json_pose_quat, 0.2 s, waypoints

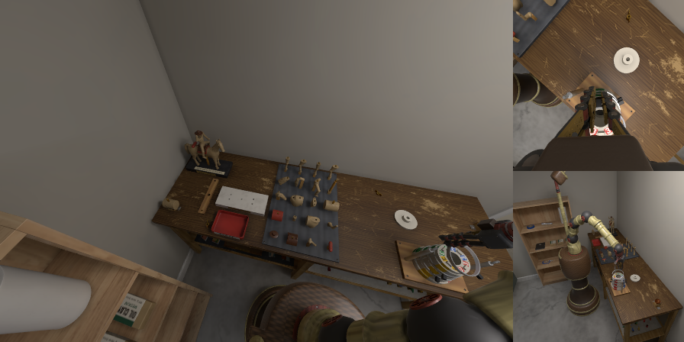R 472 -460 1033, 16 18 -97, 73 -68 -1, 11. Base. Head 16 52. Camera 49 205 1767, 59 17 -79, 27 -96 0
{"arm": {"position": [0.472, -0.460, 1.033], "rotation": [0.052, -0.911, -0.394, -0.112], "gripper": 0.011}, "base": [0.000, 0.000, 0.000], "head": [0.272, 0.909]}

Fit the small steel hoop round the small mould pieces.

{"arm": {"position": [0.473, -0.461, 1.025], "rotation": [0.052, -0.911, -0.394, -0.109], "gripper": 0.000}}
